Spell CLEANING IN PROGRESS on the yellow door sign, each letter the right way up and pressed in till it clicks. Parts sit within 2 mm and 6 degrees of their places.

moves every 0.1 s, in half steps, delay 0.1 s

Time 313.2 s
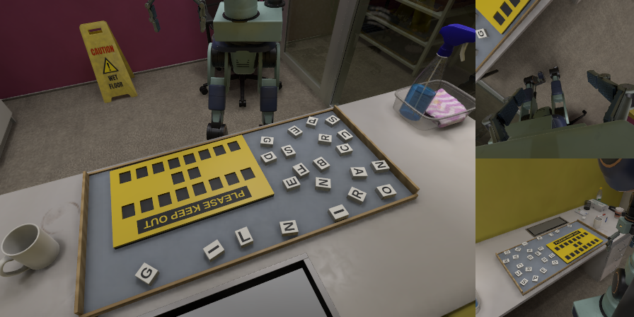C548 R451590471500600500400500509138e497476531

hold
B503498503
B510494510
B519488520
B529482529
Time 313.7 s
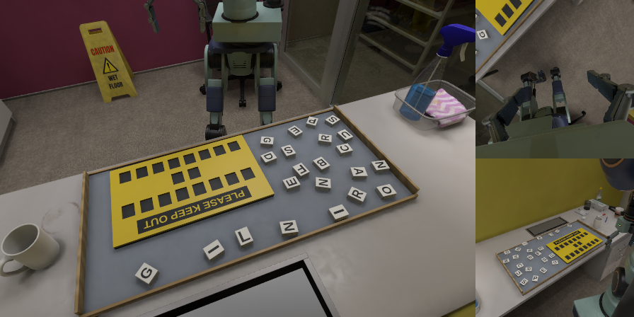C548 R451590466500600500400500506138e494476527

B537477537
B545472545
B549470550
B552469552
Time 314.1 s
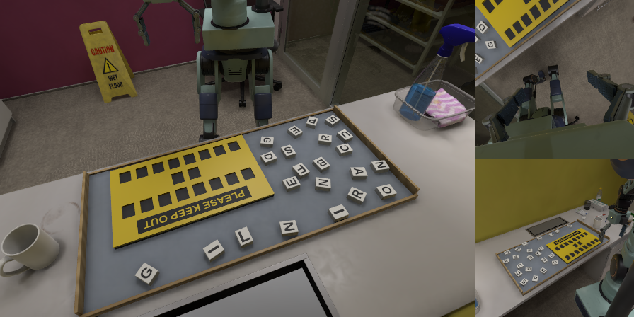C548 R449590445500600500400500495138e486476514

B552469553
B551470552
B549471549
B545473545
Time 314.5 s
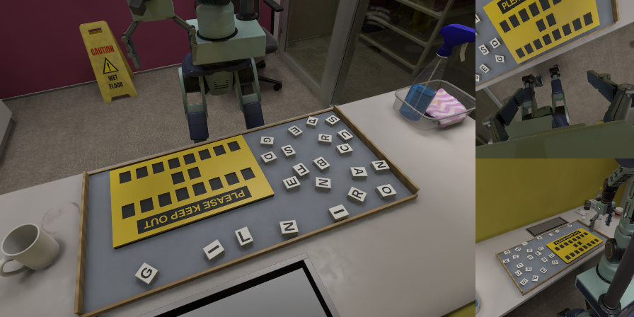C548 R450590416500600500402500479138e476476490

B537477538
B530482531
B522487523
B512493513
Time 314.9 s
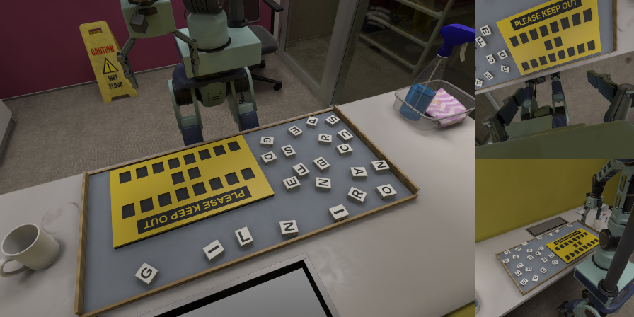C548 R454590395500600500405500467138e471476468

hold
hold
hold
hold
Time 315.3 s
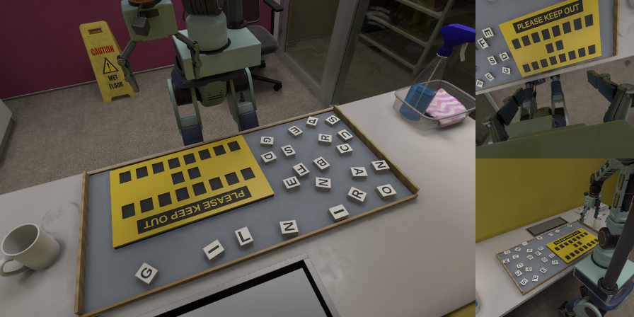C548 R455590394500600500406500467138e471476468

hold
hold
R518506496500500500460
R541514493500500500460
R569524491500502500460
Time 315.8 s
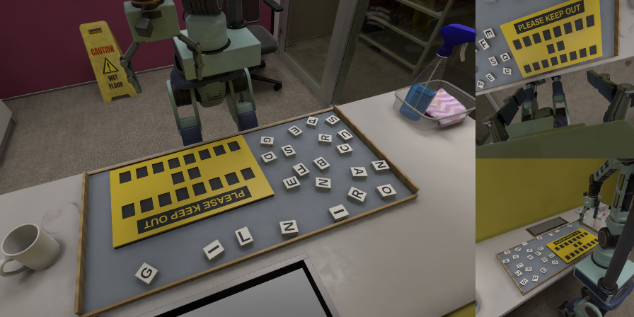C548 R459592393500600500406500467129e471476467

R593532490500502500460
R613540498500502500460
R623544505500502500460
R626546515499502497463
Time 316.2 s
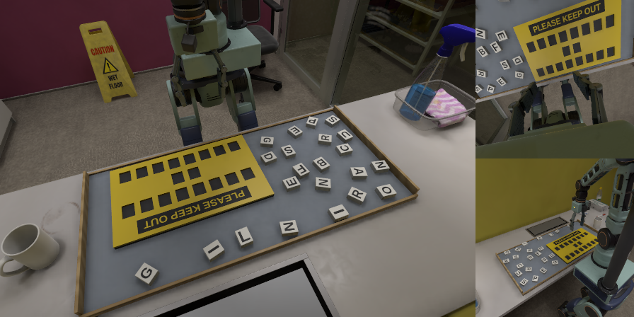C548 R483600393499600501405499468073e473476461

R623546518
R624546516499502497500
R624548508501502498500
R626550502501502498500
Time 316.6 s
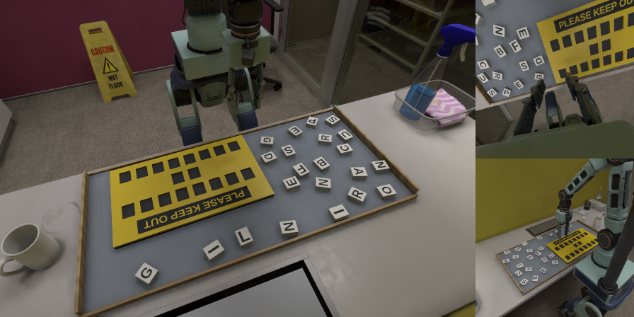C548 R506609397499600500405499470051e477478454

R626550502
R626550504499502496500
R626552504
R624554504501502498500
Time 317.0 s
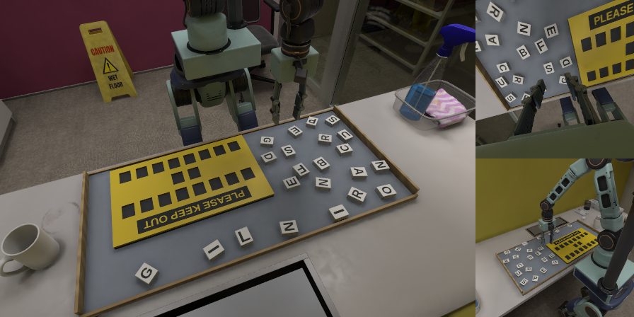C548 R537622398500600501404500471051e493487435

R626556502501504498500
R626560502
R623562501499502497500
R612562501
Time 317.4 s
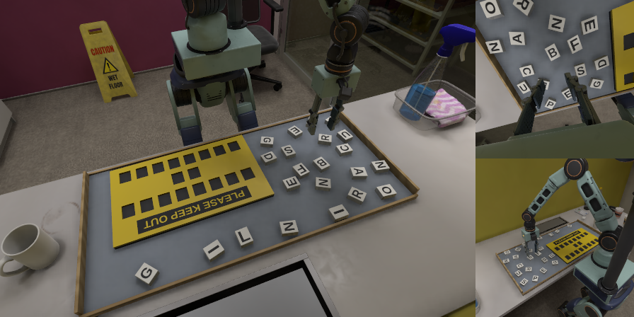C548 R561633399499600501404500473051e508496428

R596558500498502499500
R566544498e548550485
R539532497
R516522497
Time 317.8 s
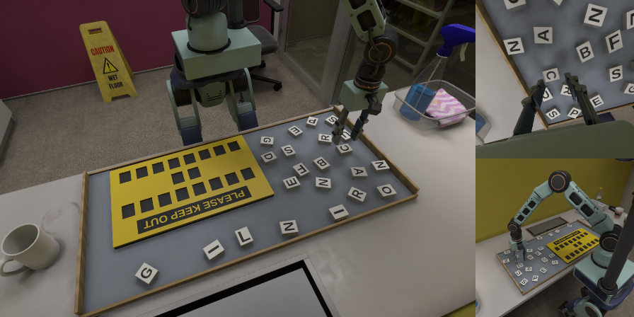C548 R580644400499600501403499474051e524510424

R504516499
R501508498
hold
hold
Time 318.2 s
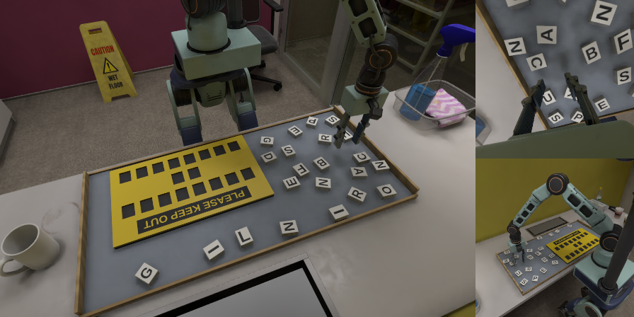C548 R581647400500600501403500474051e526513423

hold
R510496491
R523494478500498500500
R539498463500496500500
R547500457500496500500
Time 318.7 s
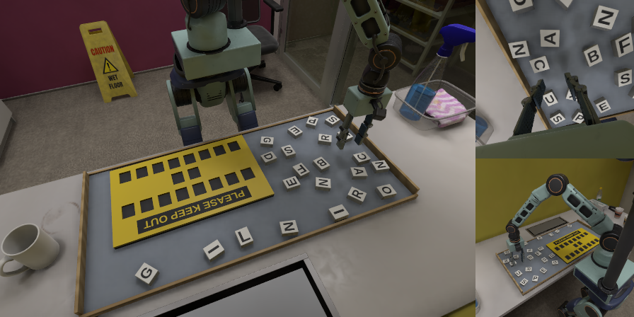C548 R583646397500600501404500473051e527515422

R539504463
R523506476498498499500
R510504491
R503500497
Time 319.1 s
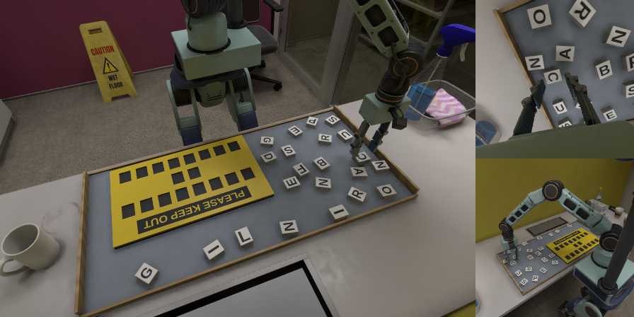C548 R591647390499600501404499471051e530522419

hold
hold
R502512501
R504524501
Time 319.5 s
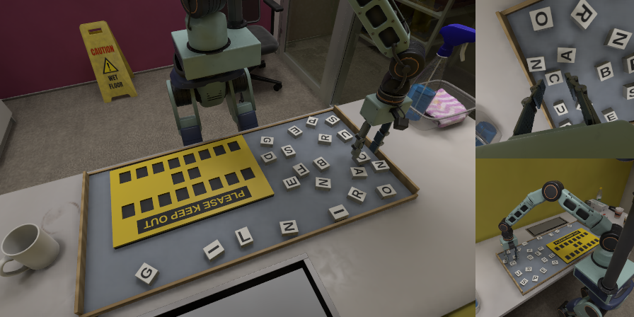C548 R592648390500600500404500471051e531523419

R502528501
R499524502
R499516502
R500510500
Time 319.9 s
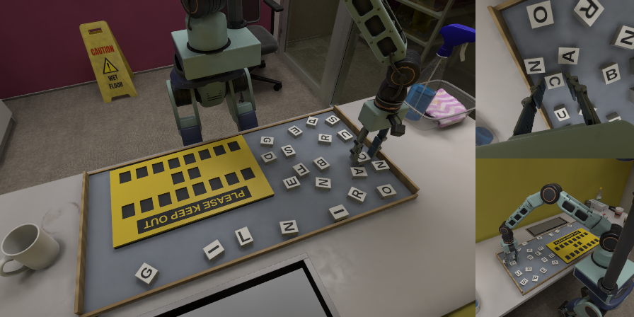C548 R592653390500600500404500471051e532526419

R500504500
hold
R500500500500500500479
hold
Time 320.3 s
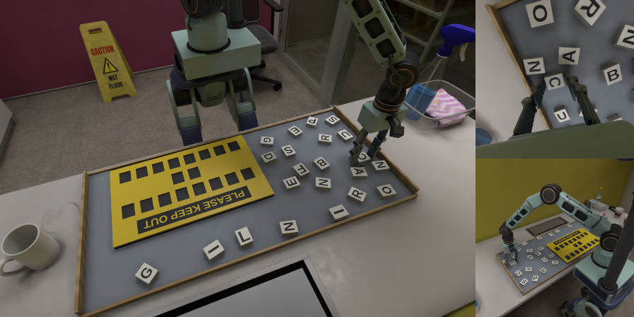C548 R592654390500600500404500471050e533526419

hold
hold
hold
hold
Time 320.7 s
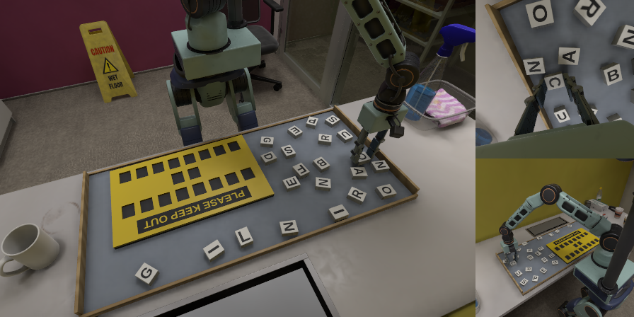C548 R592654390500600500404500471041e533526418

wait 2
R500478500
R497458501500498500500
R482448498500490500500
R458454494500478500500
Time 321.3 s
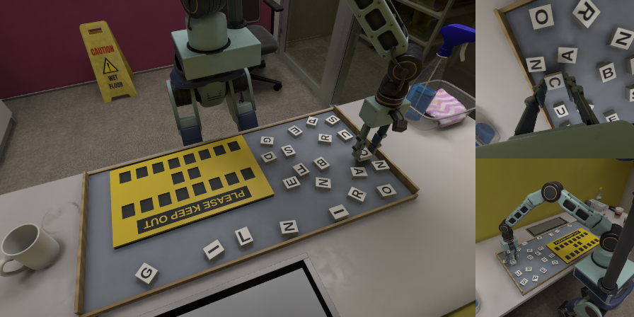C548 R592648390500600500405500469041e531523419

R427466489500462500500
R403478485502450501500
R385488483501440503500
R373492481501434503500
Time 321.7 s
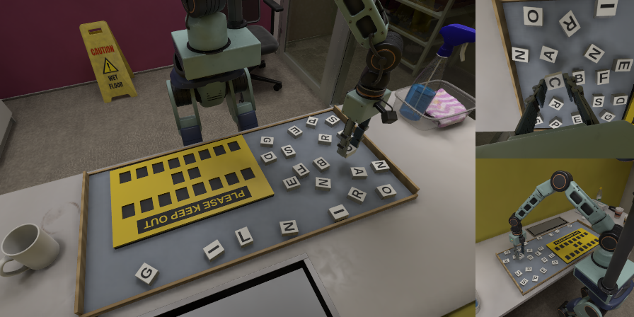C548 R571641386500600500423500437041e515510416

R367494480502432501500
R368496479502432501500e400472477
R367500480499430502500e399478481
R371500482499430502500e403482487
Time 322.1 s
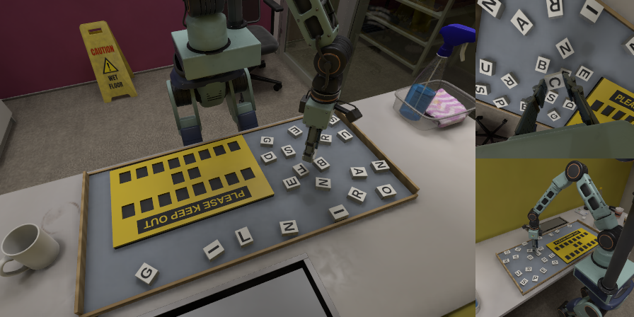C548 R545640382500600500459500409041e499504412

R371500480502432501500
R369502479502432501500
R383504482500438500500
R401508486499448502500
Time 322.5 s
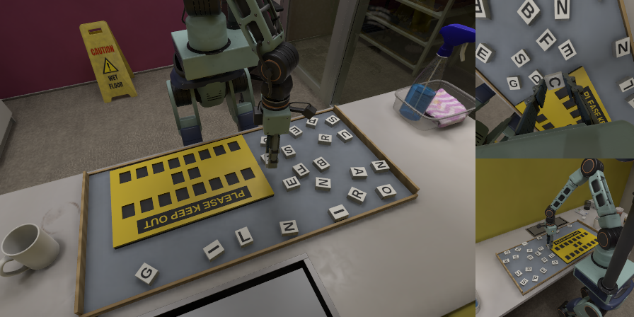C548 R514641377500600500515500401041e472501410

R429516490499464502500
R458524494499478502500
R480526497499488502500
R494522498
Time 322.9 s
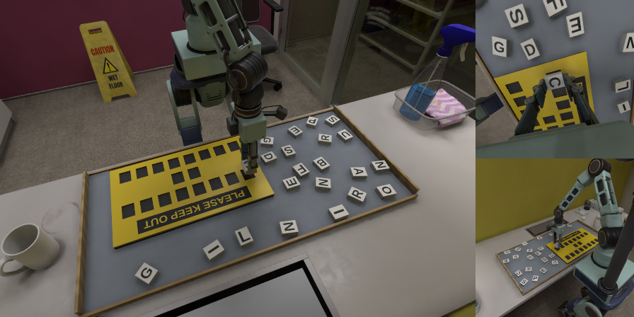C548 R503645376499600500534500406041e465502409

R500512500
hold
hold
hold
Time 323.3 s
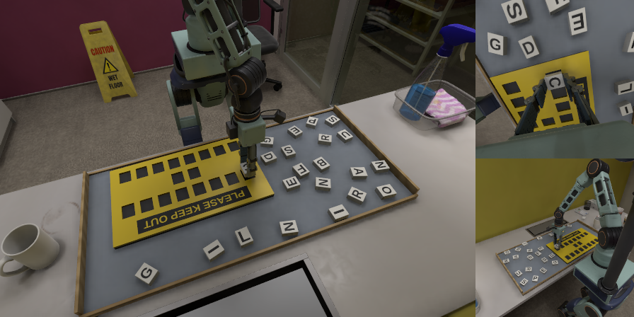C548 R503647376499600500534500406041e466504408

R502510501
R502518501
R502516501
R498510499
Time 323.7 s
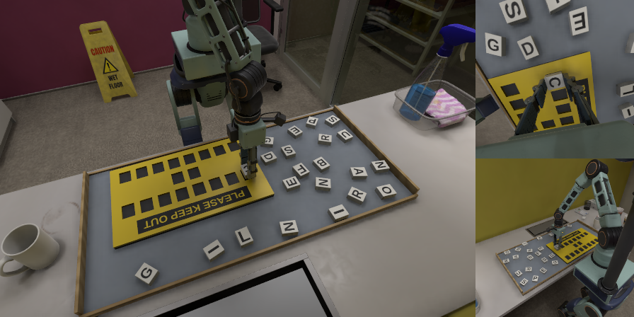C548 R503649376499600500534500406041e467505406

R498510499
R500516500
R502524501
R502528501
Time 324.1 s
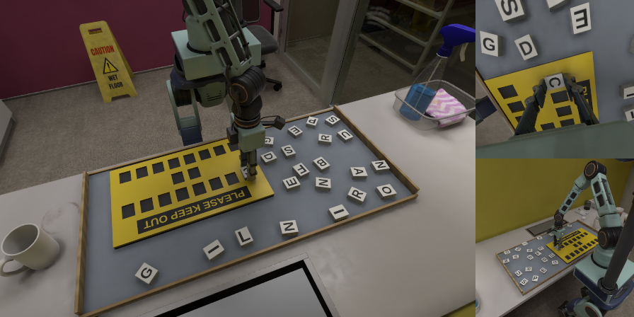C548 R503652376499600500534500406041e468507404

R502534501
hold
R500518500
R500502500
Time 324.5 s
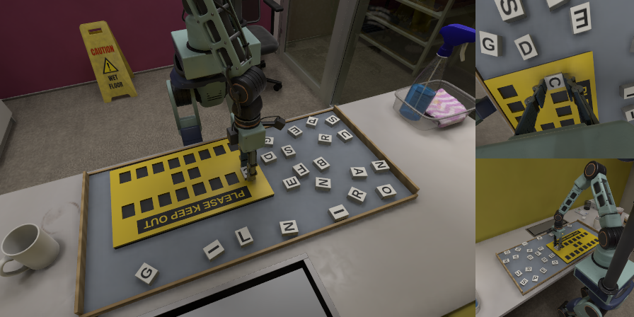C548 R503652376499600500534500406041e468507404

R502498501
hold
R502496501
hold
R500500500
hold
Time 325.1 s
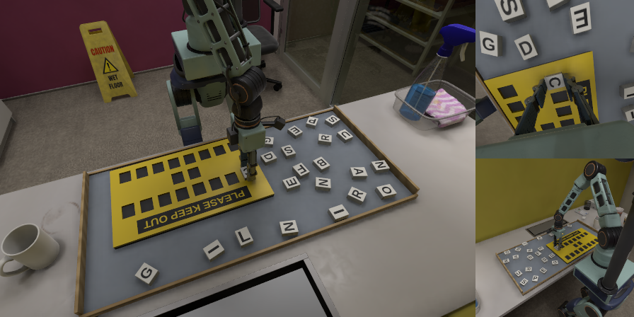C548 R503652376499600500534500406041e468507405

hold
hold
R500500500500500500510
R500500500500500500508
hold
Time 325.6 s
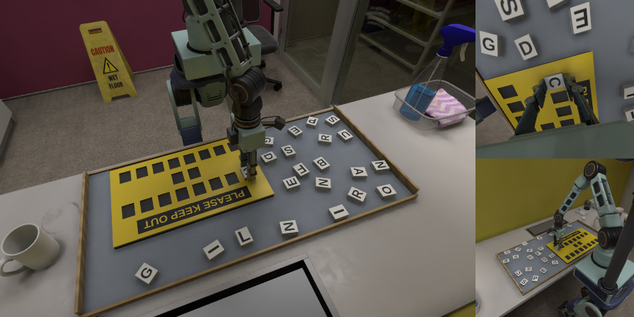C548 R503652376499600500534501406043e468507405

hold
R500498500
R500486500
R500470500
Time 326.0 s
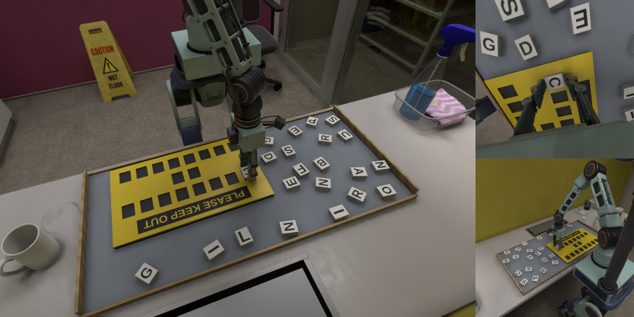C548 R503651376499600500534500406049e467506405

R500460489
R497460471
R496470446
R493480423500498500500
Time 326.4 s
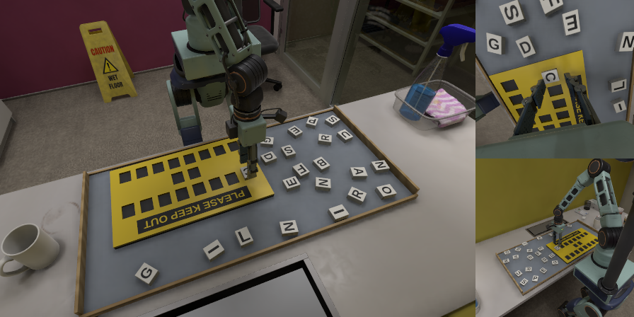C548 R502642369499600500534500406049e463504408

R491490406
R492496395500496500500
R491500393
R491502393498498499500
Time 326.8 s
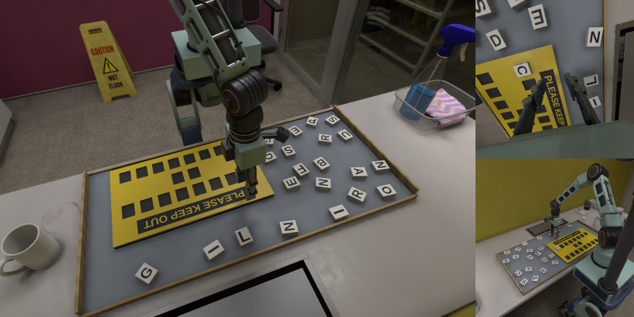C548 R501641350499600501537501407049e461511402

R491506399498496499500
R493512413
R496522435497498501500
R497532461
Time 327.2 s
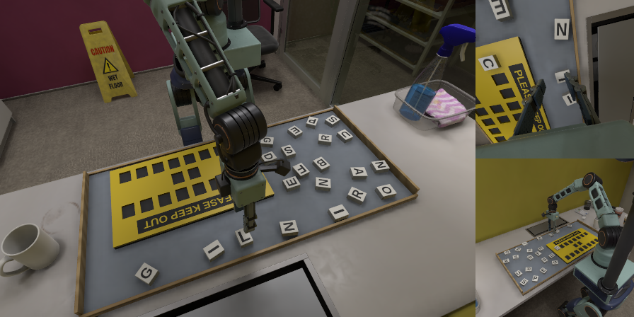C548 R500643330500600501538501408049e461524393

R498532480
R498522493
R500510500
hold
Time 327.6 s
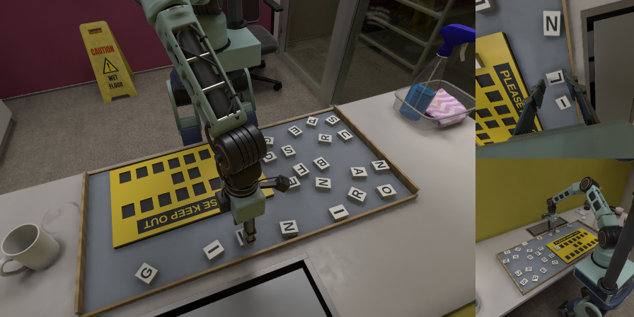C548 R500648326499600500539501408049e463531390

hold
R501518498
R501534498
R503530499
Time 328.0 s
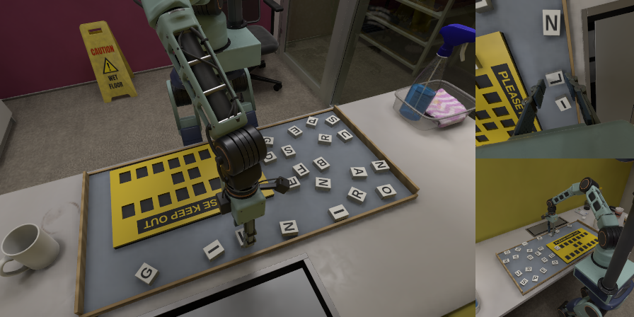C548 R500652326499600500539501408049e463534389

R502514501
R500504500
hold
hold
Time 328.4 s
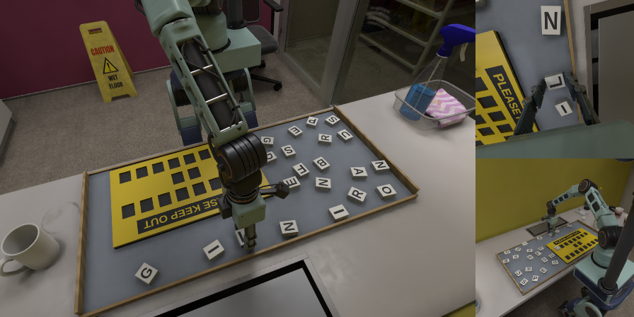C548 R500654326499600500539500408049e463535389

R500500500500500500481
hold
hold
hold
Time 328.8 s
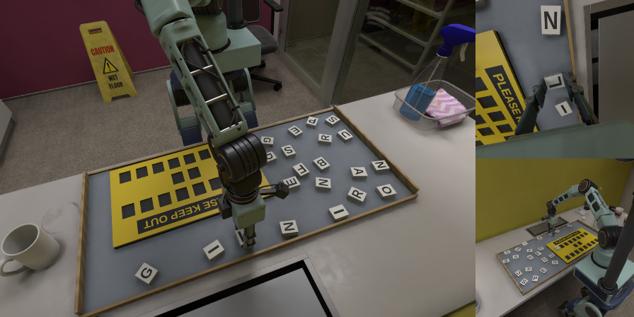C548 R500654326499600500539500408041e463535389

hold
hold
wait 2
R500478500e490492505
R500458500e488478511
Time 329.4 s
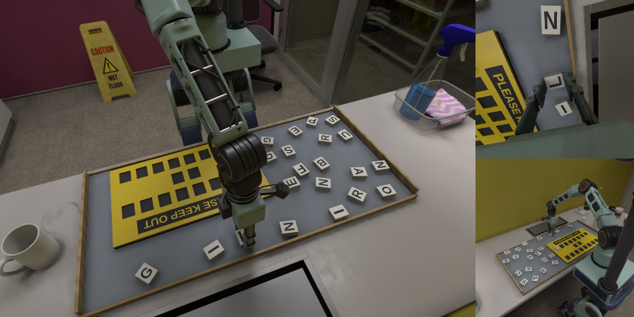C548 R500654326499600500539501408041e463535389

R498452506500510500500
R498460512500524500500
R495472520500540500500
R494482528501556498500
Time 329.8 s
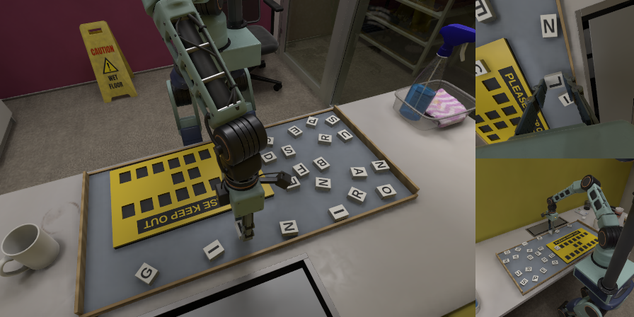C548 R499644328499600499522500402041e462526392

R495490532503566499500
R494494536502572501500
R494496536502572501500
R496498537500574500500
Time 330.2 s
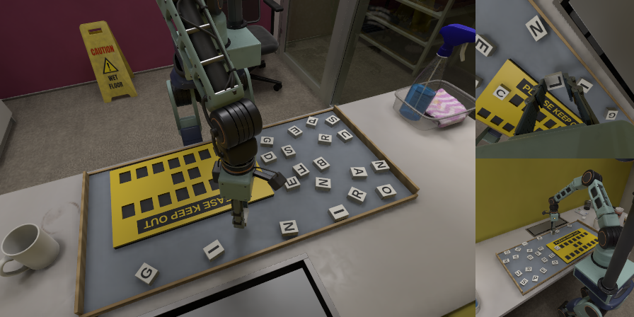C548 R498642336500600500470500405041e465518397

R493498538500574500500
R493498538500574500500
R494500536502574501500
R494500536502574501500
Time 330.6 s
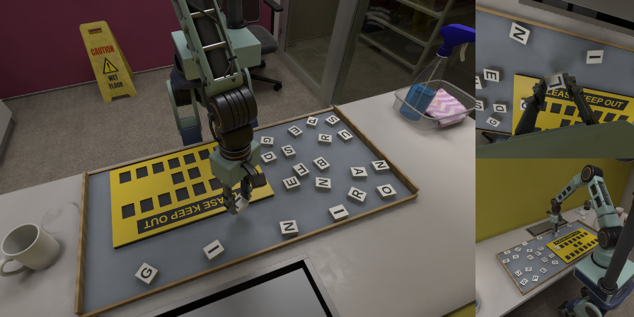C548 R497642343500600499427499431041e469512400

R493500538502574501500
R493500538500576500500
R494500536500574500500
R494500536500574500500
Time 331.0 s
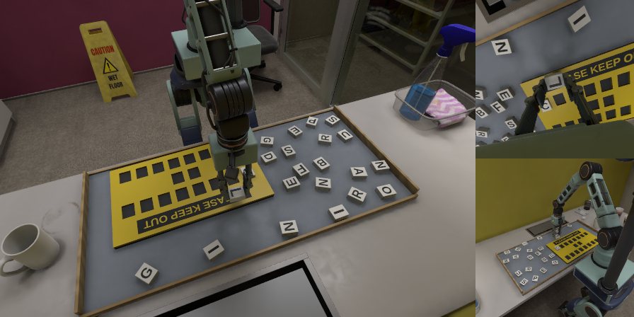C548 R495642351500600500402499482041e474507405

R493500538500574500500e518482521
R493500538502574501500e516482521
R493500538502574501500
R494500536500574500500
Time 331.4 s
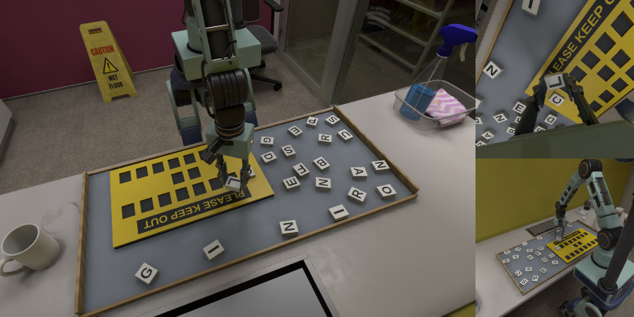C548 R493642360500600500410500544041e480501411

R494502536500574500500
R494502536500572500500
R492506533500568500500
R494508530500558500500
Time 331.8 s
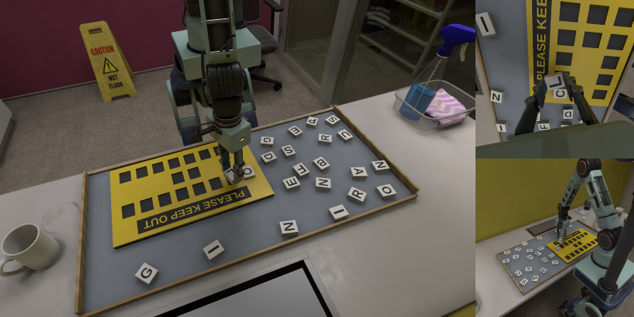C548 R492642368500600499447500585041e485499414

R497516520502540501500
R498522512502524501500
R498526506500510500500
R499522502
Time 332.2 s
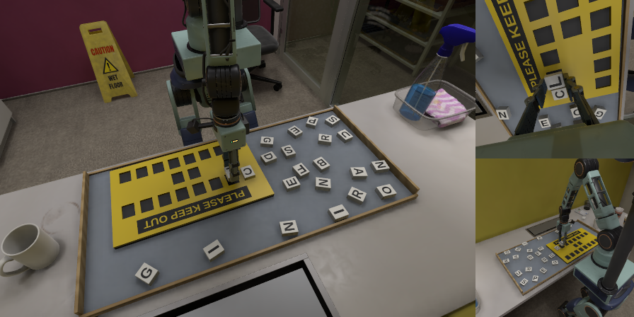C548 R491647371500600500466500594041e487500413

R500512500500500500500
R500504500
hold
hold
R500506500
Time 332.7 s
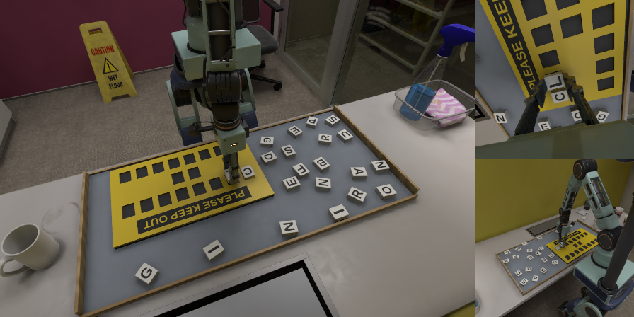C548 R491648371500600500466500594041e488501412

R500512500
R500514500
R500516500
R500524500
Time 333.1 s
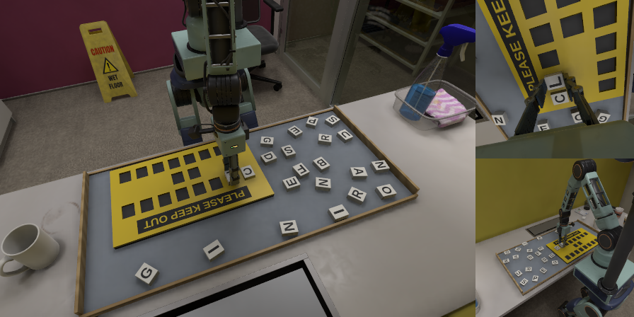C548 R491651371500600500466500594041e488503411

R500530500
R500534500
hold
R500518500
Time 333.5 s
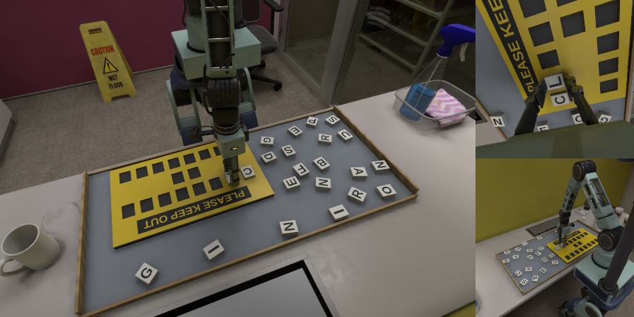C548 R491652371500600500466500594041e488504409

R500502500
R500498500
hold
hold
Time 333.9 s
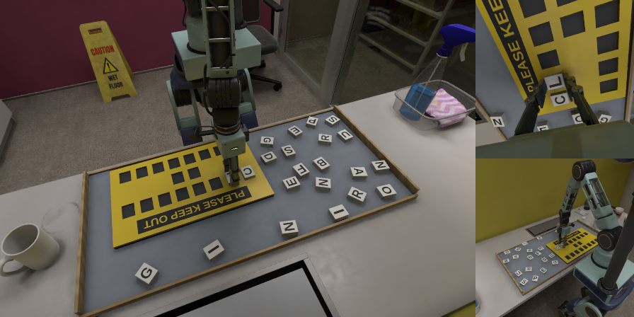C548 R491652371500600500466500594041e488504410

R500498500500500500510
R500498500500500500508
hold
hold
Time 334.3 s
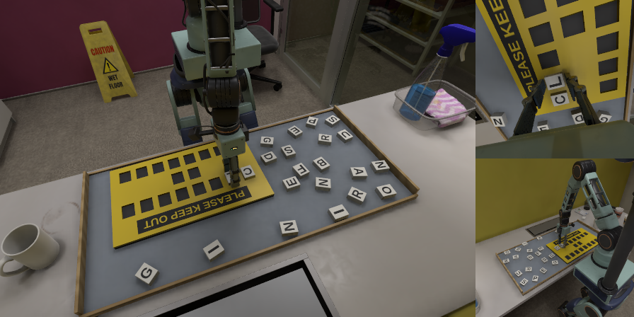C548 R491652371500600500466500594049e488503410

R500490500
R500474500
R508464507
R521462518500498500500
